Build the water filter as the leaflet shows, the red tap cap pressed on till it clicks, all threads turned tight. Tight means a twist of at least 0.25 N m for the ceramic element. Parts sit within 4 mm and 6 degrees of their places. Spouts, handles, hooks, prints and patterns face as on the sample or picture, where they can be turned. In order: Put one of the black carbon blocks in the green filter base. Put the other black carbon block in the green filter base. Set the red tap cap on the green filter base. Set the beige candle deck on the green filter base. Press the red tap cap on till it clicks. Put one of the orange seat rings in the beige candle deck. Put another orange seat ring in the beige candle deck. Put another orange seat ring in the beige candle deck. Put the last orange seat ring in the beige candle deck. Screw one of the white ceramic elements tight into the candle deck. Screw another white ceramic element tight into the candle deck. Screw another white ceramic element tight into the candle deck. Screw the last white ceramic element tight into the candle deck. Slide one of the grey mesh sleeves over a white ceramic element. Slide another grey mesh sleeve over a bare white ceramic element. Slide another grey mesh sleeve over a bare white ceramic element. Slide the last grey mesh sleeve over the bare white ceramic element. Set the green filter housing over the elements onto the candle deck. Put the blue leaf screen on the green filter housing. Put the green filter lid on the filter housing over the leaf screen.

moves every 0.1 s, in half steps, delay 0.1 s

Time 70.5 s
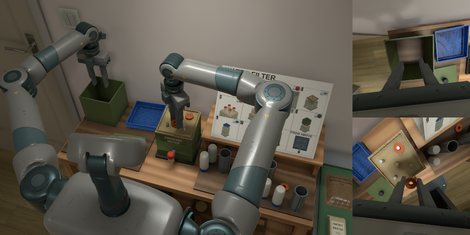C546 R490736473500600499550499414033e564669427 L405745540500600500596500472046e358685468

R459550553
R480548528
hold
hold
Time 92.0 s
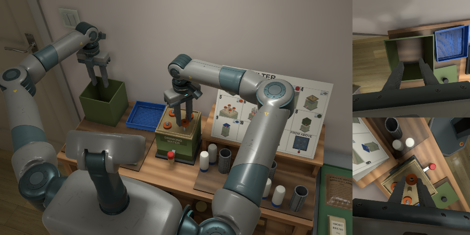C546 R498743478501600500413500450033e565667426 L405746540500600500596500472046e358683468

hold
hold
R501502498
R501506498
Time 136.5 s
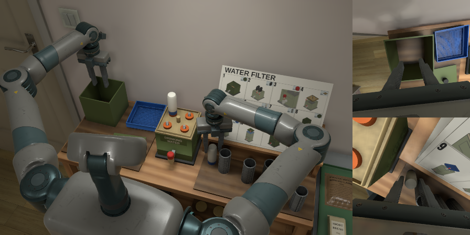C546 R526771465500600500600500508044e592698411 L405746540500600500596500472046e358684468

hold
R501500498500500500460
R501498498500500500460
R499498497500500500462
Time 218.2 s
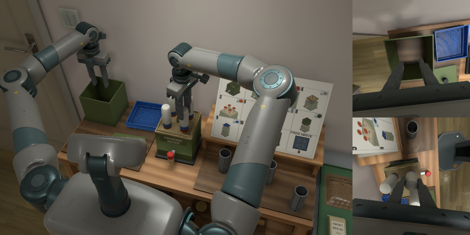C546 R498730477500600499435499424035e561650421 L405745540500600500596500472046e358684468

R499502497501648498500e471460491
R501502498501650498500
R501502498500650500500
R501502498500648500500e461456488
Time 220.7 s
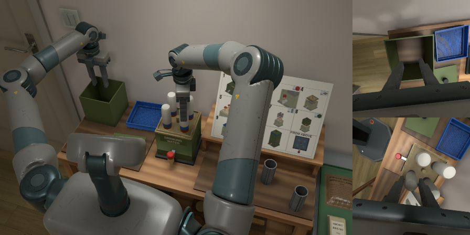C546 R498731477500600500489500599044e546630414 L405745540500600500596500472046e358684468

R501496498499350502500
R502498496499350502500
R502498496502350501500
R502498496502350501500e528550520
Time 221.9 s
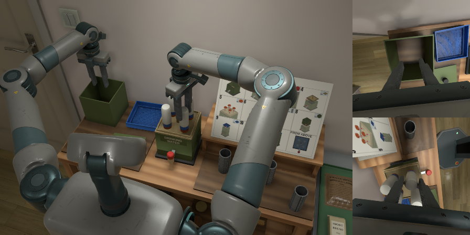C546 R498731477501600500446500416044e562653422 L405745540500600500596500472046e358684468

R501498498500350500500e507540513
R501500498500350500500
R502500496500350500500
R502498496498348499500
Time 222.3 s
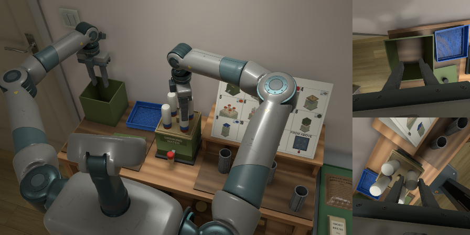C546 R498731477501600500525500403044e564659423 L405745540500600500596500472046e358684468

R502498496500358500489e503532511
R501498498500400500500
R501500498500456500500
R500500496500528500500
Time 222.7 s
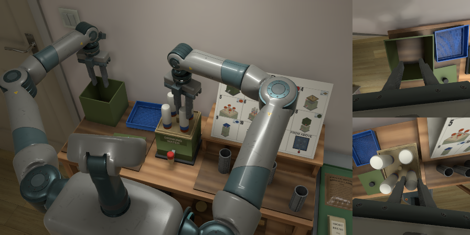C546 R498730477501600501585500447035e566664424 L405745540501600500596500472046e358684468

R500500496500584500500
R500500496500620500500
R500500496500636500500e485474498
R502502496500642500500
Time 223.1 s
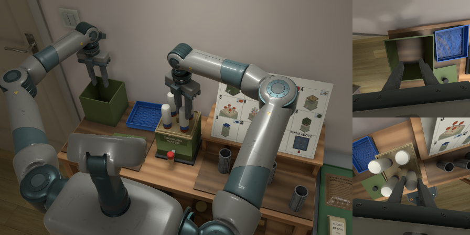C546 R498731477501600501567500426035e565662424 L405745540500600500596500472046e358684468

R502502496500642500500
R502502496500642500500e484470496
R502502496500642500500
R500502496500644500500
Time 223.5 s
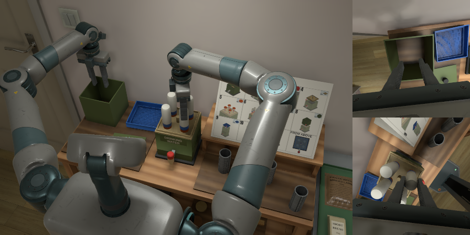C546 R498731477501600500496500400035e564657423 L405745540500600500596500472046e358684468

R500504496500644500500
R500504496500644500500e481468494
R500504496500644500500
R500504496500644500500
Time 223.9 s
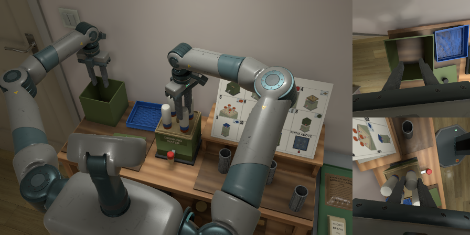C546 R498731477500600499427500432035e562651421 L405745540500600500596500472046e358684468

R501504498500642500500
R501504498500642500500e471462491
R501504498500642500500
R501502498500644500500
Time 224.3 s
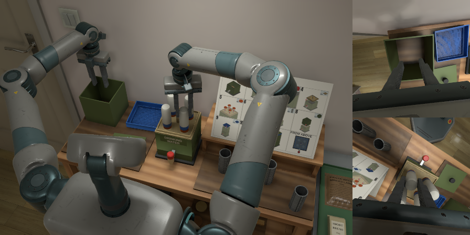C546 R498731477500600499400500503035e559645419 L405745540500600500596500472046e358684468

R501502498500644500500
R501502498500644500500
R501502498500642500500
R501502498500642500500
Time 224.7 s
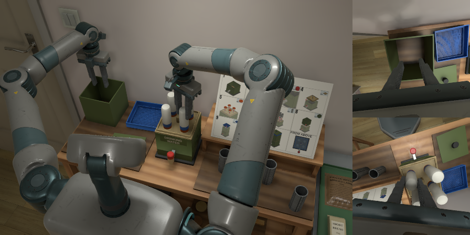C546 R498731477499600500431500573035e554638417 L405745540500600500596500472046e358684468

R501502498500642500500e445456488
R501502498500644500500
R501502498498640499493
R501502498498624499500
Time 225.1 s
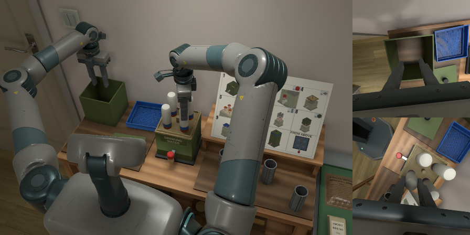C546 R498731477499600500502500600035e547630414 L405745540500600500596500472046e358684468

R501502498498600499500
R502502496498564499500
R502502496498534499500
hold
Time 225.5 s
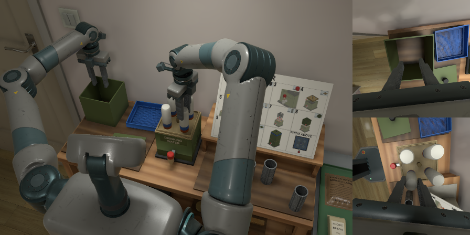C546 R498731477499600501558500582035e539625411 L405745540500600500596500472046e358684468

hold
hold
hold
R502502496498490499510
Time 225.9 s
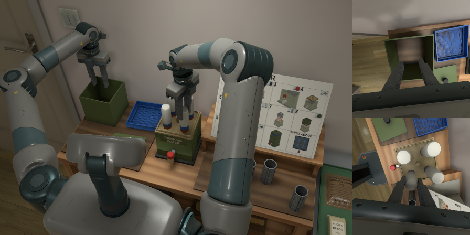C546 R498731477499600501563500578035e538624411 L405745540500600500596500472046e358684468

R502502496498474499509
R500502496498436499500
R500498496500400500500
R500496496500372500500
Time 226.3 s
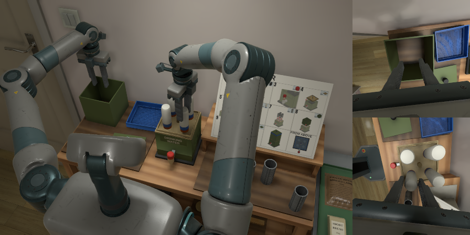C546 R498731477499600500547500588044e539625412 L405746540500600500596500472046e358684468

R502496496500360500500
R504496497500354500500
R501496498500354500500
R501496498501354503500
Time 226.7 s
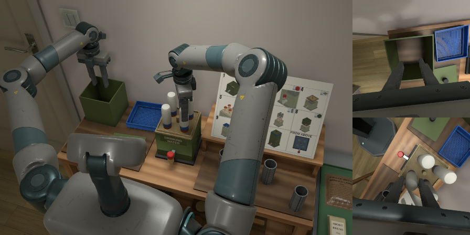C546 R498731477500600500474500596044e548632415 L405745540500600500596500472046e358684468

R502498496501354503500
R502498496499354502500
R502498496500352500500e526550519
R501498498500352500500
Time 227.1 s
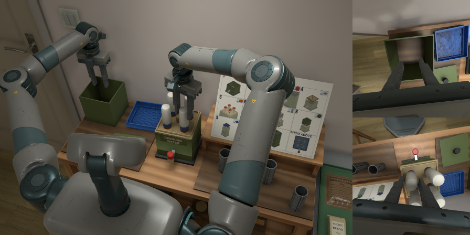C546 R498731477499600499412500548044e556640418 L405745540500600500596500472046e358684468

R501498498502352501500
R502498496500354500500
R502498496500354500500
R502498496500354500500e514544517
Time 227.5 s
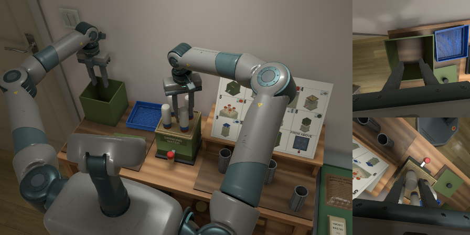C546 R498731477500600499405500470044e560647420 L405745540501600500596500472046e358684468

R502498496499354502500
R501498498499352502500
R502500496499352502500e511540513
R501498498500352500500
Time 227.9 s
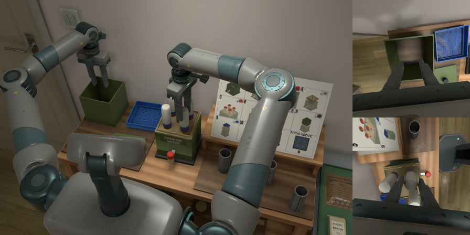C546 R498731477501600499455500410044e562654422 L405745540501600500596500472046e358684468

R502498496500354500500
R500498496500354500500
R502500496500354500500
R502498496500352500500e506534510
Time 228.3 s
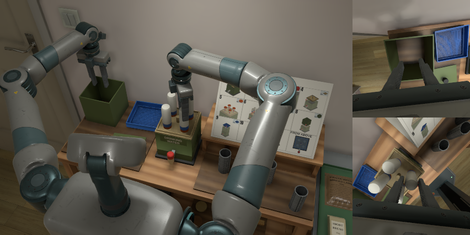C546 R498731477501600500533500406044e564659423 L405745540500600500596500472046e358684468

R501500498500360500489
R501498498500402500500
R500500496500458500500
R500500496500530500500
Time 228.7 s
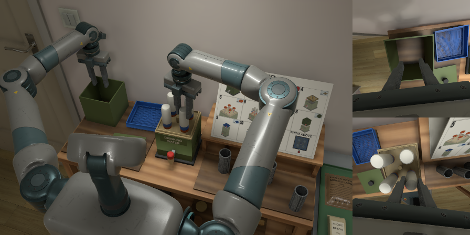C546 R498731477501600501585500448035e566664424 L405745540500600500596500472046e358684468

R500500496500584500500
R500500496500620500500e490480497
R502502496500636500500
R502502496500642500500e487470495
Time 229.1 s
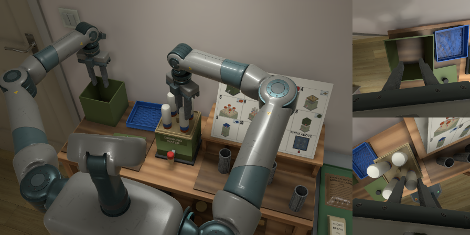C546 R498731477501600500557500418035e565663424 L405746540500600500596500472046e358684468

R502502496500642500500
R500502496500644500500
R500502496500644500500
R500502496500644500500e482470495
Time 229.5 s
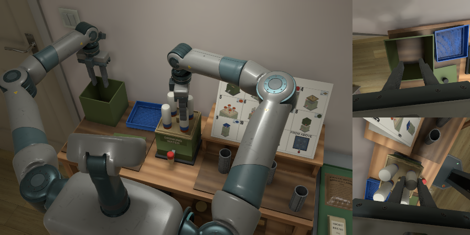C546 R498731477501600500483500402035e564657423 L405745540500600500596500472046e358684468

R500504496500642500500
R500504496500642500500
R500504496500642500500
R502504496500644500500e477464492
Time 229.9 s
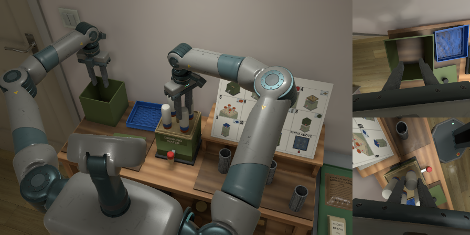C546 R498731477500600499418500442035e562652421 L405745540500600500596500472046e358684468

R501504498500644500500
R501504498500644500500
R501504498500644500500
R501504498500642500500
